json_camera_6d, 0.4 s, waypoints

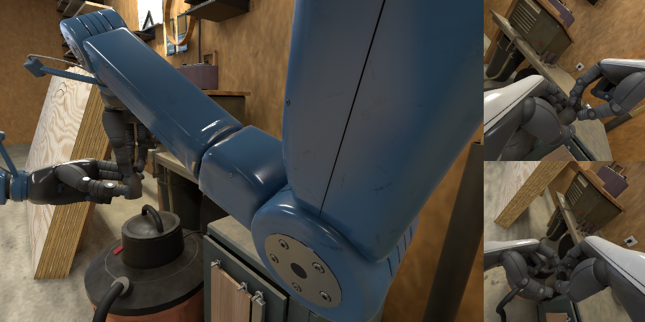R -259 12 575, -3 97 26, -4 -26 97, 16, tips 22 47 176, 34 85 178, 9 83 178, -15 61 79, -31 60 72. L -270 57 587, 97 23 1, -5 24 -97, 44, tips 22 -34 177, 33 -99 178, 9 -100 178, -14 -57 94, -30 -55 85. Camera 345, 3 -96 -26
{"right": {"position": [-0.259, 0.012, 0.575], "rotation": [-0.999, -0.017, -0.041, -0.035, -0.257, 0.966], "gripper": 0.016, "thumb": [0.022, 0.047, 0.176], "index": [0.034, 0.085, 0.178], "middle": [0.009, 0.083, 0.178], "ring": [-0.015, 0.061, 0.079], "little": [-0.031, 0.060, 0.072]}, "left": {"position": [-0.270, 0.057, 0.587], "rotation": [0.229, -0.943, -0.241, -0.051, 0.236, -0.970], "gripper": 0.044, "thumb": [0.022, -0.034, 0.177], "index": [0.033, -0.099, 0.178], "middle": [0.009, -0.100, 0.178], "ring": [-0.014, -0.057, 0.094], "little": [-0.030, -0.055, 0.085]}}

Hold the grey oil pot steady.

{"right": {"position": [-0.259, 0.012, 0.575], "rotation": [-0.999, -0.017, -0.041, -0.035, -0.257, 0.966], "gripper": 0.001, "thumb": [0.026, 0.076, 0.165], "index": [0.031, 0.069, 0.172], "middle": [0.008, 0.069, 0.171], "ring": [-0.014, 0.060, 0.079], "little": [-0.031, 0.059, 0.073]}, "left": {"position": [-0.270, 0.057, 0.587], "rotation": [0.228, -0.943, -0.241, -0.051, 0.236, -0.970], "gripper": 0.033, "thumb": [0.021, -0.039, 0.177], "index": [0.034, -0.094, 0.178], "middle": [0.009, -0.094, 0.178], "ring": [-0.015, -0.057, 0.094], "little": [-0.030, -0.055, 0.085]}}
